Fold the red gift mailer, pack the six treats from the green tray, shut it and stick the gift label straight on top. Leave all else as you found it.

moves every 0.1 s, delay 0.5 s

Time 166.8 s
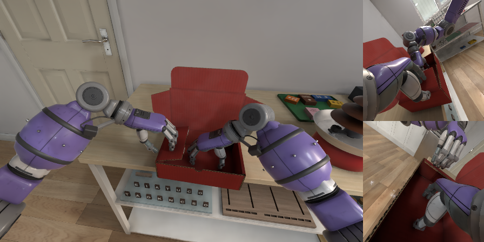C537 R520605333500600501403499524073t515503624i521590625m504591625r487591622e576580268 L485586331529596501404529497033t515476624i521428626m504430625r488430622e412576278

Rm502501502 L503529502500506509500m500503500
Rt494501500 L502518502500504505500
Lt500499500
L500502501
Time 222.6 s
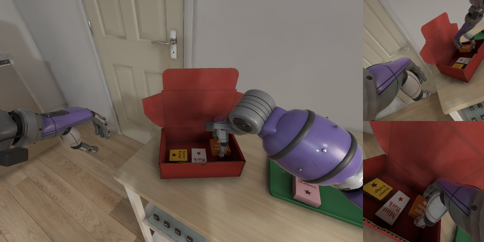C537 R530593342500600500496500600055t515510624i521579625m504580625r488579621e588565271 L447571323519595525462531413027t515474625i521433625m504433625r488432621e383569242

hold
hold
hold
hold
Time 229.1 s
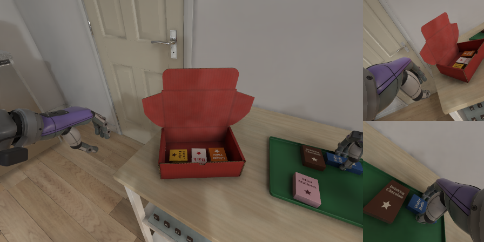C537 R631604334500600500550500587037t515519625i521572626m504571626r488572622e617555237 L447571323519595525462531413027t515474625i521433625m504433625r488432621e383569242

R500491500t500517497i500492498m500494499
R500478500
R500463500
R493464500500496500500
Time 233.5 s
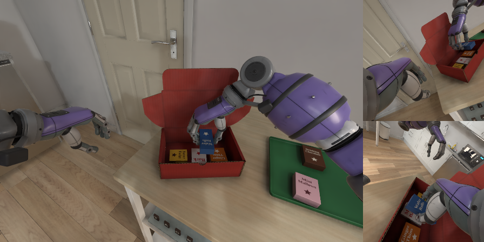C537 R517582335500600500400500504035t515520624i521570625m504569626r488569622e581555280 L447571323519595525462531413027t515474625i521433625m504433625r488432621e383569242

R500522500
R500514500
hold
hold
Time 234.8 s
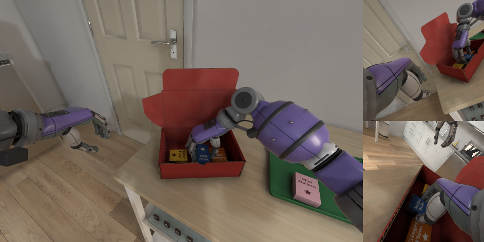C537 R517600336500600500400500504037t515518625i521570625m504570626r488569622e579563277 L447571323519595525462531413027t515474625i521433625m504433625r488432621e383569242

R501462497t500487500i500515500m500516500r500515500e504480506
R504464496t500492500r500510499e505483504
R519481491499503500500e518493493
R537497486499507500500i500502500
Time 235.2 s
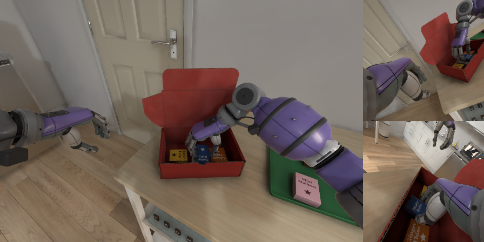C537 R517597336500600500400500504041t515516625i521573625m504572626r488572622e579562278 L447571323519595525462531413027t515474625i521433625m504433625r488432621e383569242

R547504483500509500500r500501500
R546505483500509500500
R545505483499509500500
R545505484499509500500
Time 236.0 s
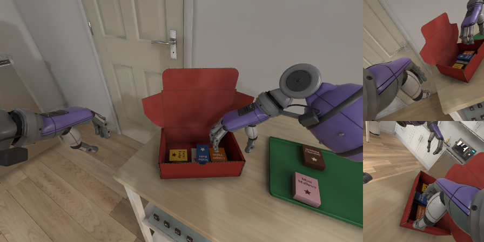C537 R538583327500600501402500518073t515503625i521590625m504591626r488591622e596557268 L447571323519595525462531413027t515474625i521433625m504433625r488432621e383569242

R546505483500509500500
R546504484500509500500
R546505484499509500500
R543505484499508500500
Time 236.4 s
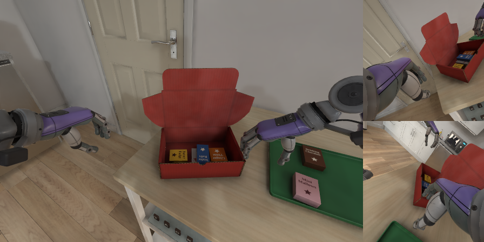C537 R555584321500600501404500529073t515503625i521590625m504591626r488591622e609557253 L447571323519595525462531413027t515474625i521433625m504433625r488432621e383569242

R526503490500505500500
hold
hold
hold
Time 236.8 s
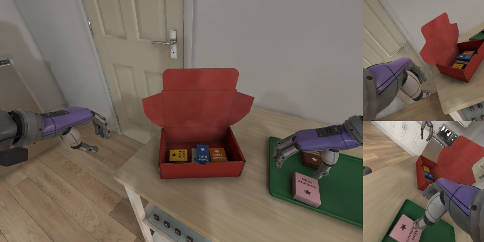C537 R578587313500600500410500544073t515503625i521590625m504591626r488591622e618553237 L447571323519595525462531413027t515474625i521433625m504433625r488432621e383569242

R500513501500502500500
R500527502500503500500
R500530501
R500526501
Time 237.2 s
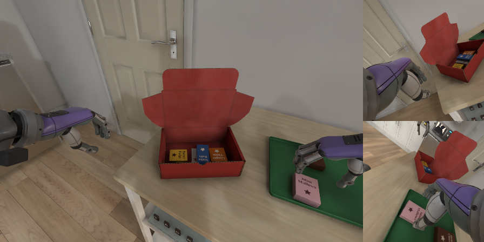C537 R587588309500600500413499549073t515503625i521590625m504591626r488591622e621549229 L447571323519595525462531413027t515474625i521433625m504433625r488432621e383569242

R500522500
R500518500
R500510500
R500504500
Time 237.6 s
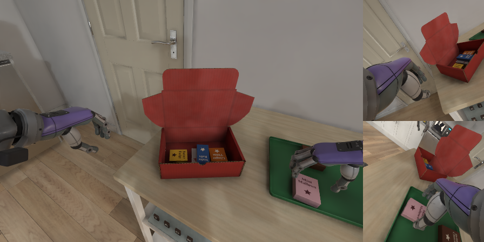C537 R587595310500600500414500552073t515503625i521590625m504591626r488591622e621551228 L447571323519595525462531413027t515474625i521433625m504433625r488432621e383569242

hold
hold
Rt500501500i500497500m500498500r500497500
Rt500503500i500495500m500495500r500495500
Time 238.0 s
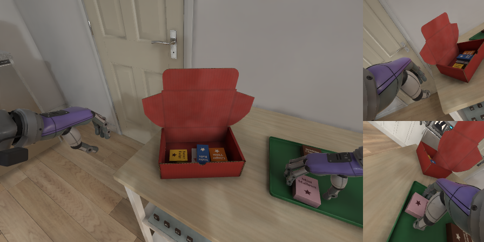C537 R587604310500600500414500552073t515503625i521590625m504591626r488591622e620554228 L447571323519595525462531413027t515474625i521433625m504433625r488432621e383569242

Rr500495500
Rt500503500i500495500m500495500r500495500
Rt500503500i500495500m500495500r500495500
Rt500503500i500495500m500495500r500495500
Rt500503500i500495500m500494500r500495500
Rt500504500i500495500m500494500r500495500
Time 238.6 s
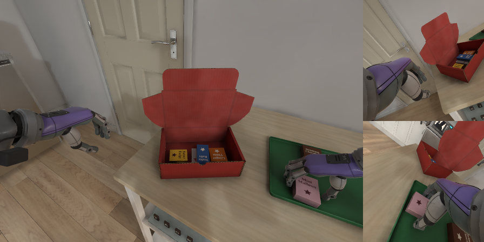C537 R587604310500600500414500552071t515503625i521589625m504590626r488590622e620554228 L447571323519595525462531413027t515474625i521433625m504433625r488432621e383569242

Ri500495500m500494500r500495500
Rt500499500i500495500m500494500r500495500
Rt500502500i500499500m500499499r500494500
Rt500509500i500498500m500499499r500496500
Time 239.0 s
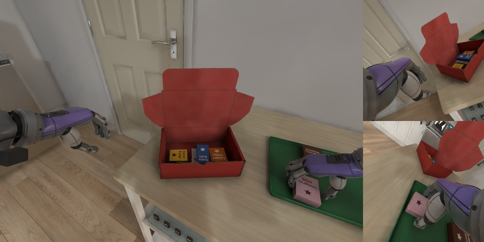C537 R587604310500600500414500552060t515507625i521582625m504582626r488582622e620554228 L447571323519595525462531413027t515474625i521433625m504433625r488432621e383569242

Rt501516499i500496499m501498499r500499500
Rt500517498i499493498
R500499500t500517498i499491498m500495499r500498499
R500494500m500494499
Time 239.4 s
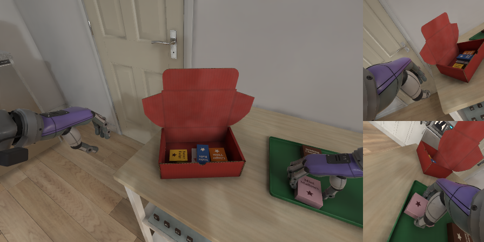C537 R587604310500600500414500552054t515508625i521577626m504576626r488577622e620554228 L447571323519595525462531413027t515474625i521433625m504433625r488432621e383569242

R500486500
R500471500t499515499r501498500e503488501
R497461501500501500500
R481469506500506500500
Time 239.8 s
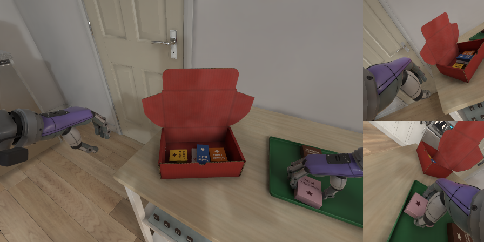C537 R587604310500600500414500552051t516510625i521576625m504577625r487576622e620554228 L447571323519595525462531413027t515474625i521433625m504433625r488432621e383569242

R465486511500511500500
R455494515500514500500
R453496515500515500500
R454495515500514500500
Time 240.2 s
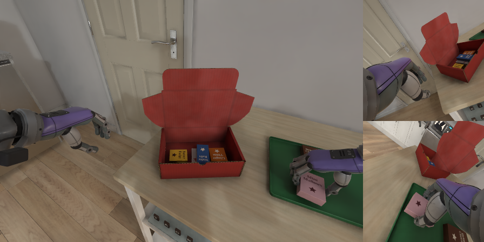C537 R587598310500600500414500552051t516510624i521576625m504576625r487576622e621552228 L447571323519595525462531413027t515474625i521433625m504433625r488432621e383569242

R455495515500514500500
R454495515500515500500
R453496515500515501500e480509534
R454496515501514501500
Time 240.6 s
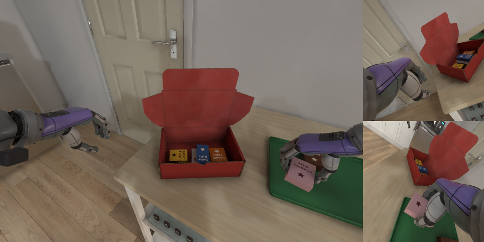C537 R574589314500600500423500563051t515510625i521576625m504576625r488576622e620552233 L447571323518595525462531413027t515474625i521433625m504433625r488432621e383569242

R454496515501515500500
R454496515500515500500
R453495515500515500500
R455495515500514500500
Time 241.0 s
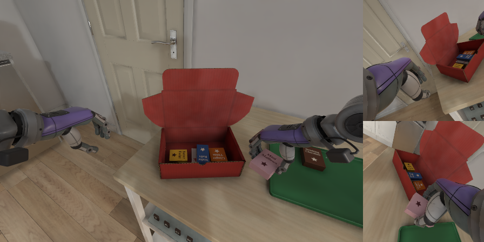C537 R557587320501600499436501577051t515510625i521576625m504576625r488576622e613557246 L447571323518595525462531413027t515474625i521433625m504433625r488432621e383569242

R454496515501514500500
R453496514501515500500
R454496514500515500500e453495528
R454496515500514500500e451492525
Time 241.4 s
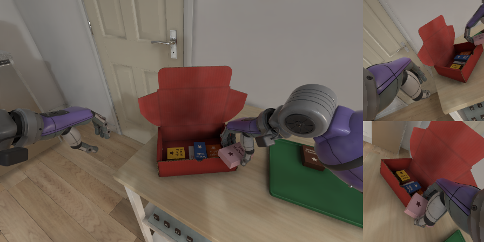C537 R537585326500600500455500589051t515510625i521575625m504575625r488576622e601561262 L447571323518595525462531413027t515474625i521433625m504433625r488432621e383568242

R458496514501513500500t499517498i501492499m500496499r499498499e453492520
R473497508501508500500
hold
R500500500
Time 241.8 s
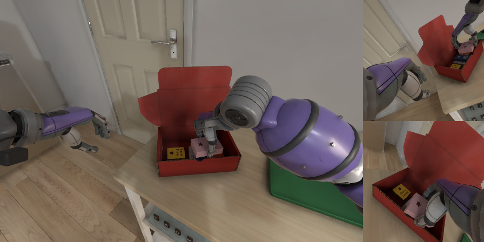C537 R515583334500600500478500598051t515510625i521575625m504575625r488576622e582562276 L447571323518595525462531413027t515474625i521433625m504433625r488432621e383568242

R501501500500500500500
hold
R499502501
R497512508500497500500
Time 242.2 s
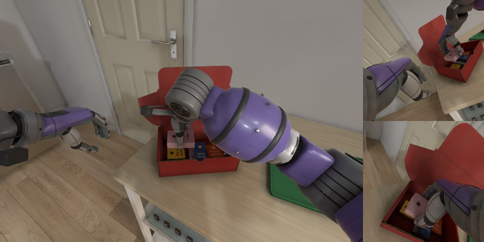C537 R498581339500600500496500600051t515510624i521575625m504576625r487576621e564559285 L447571323519595525462531413027t515474625i521433625m504433625r488432621e383568242

R494524514500495500500
R495531511500496500500t501516498r501499500
R498533503
R500528500
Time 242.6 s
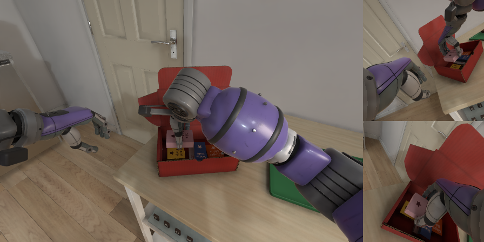C537 R498582339500600500496500600051t514510624i522575625m504576625r487576621e563559285 L447571323519595525462531413027t515474625i521433625m504433625r488432621e383568242

R500518500
R500509500
R500503500
hold
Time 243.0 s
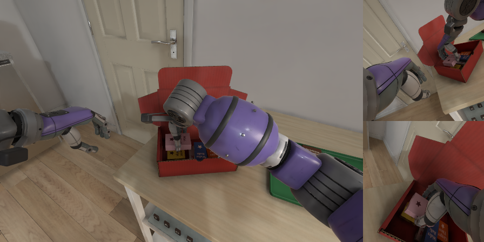C537 R496590343500600499492501600051t514510624i522576625m504576625r487576621e562562284 L447571323519595525462531413027t515474625i521433625m504433625r488432621e383568242

hold
R500501500t500508500i500496500m500498500r500499500
Rt500501500i500499500m500499500r500499500
R500500500t500499500i500501500m500501500r500501500
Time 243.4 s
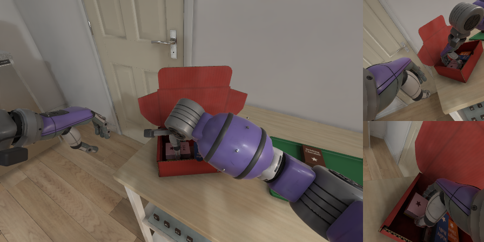C537 R496599343500600500491500600051t515510624i522576625m504576625r488576621e562567282 L447571323519595525462531413027t515474625i521433625m504433625r488432621e383568242

R500498500t500499500i500502500m500502500r500502500
R500494500t500499500i500502500m500503500r500503500
R500487499t500498500i500503500m500503500r500504500
R500477498t500493500i500510500m500510500r500510500e502487505
R500468497t500489500i500515500m500515500r500515500e501482507
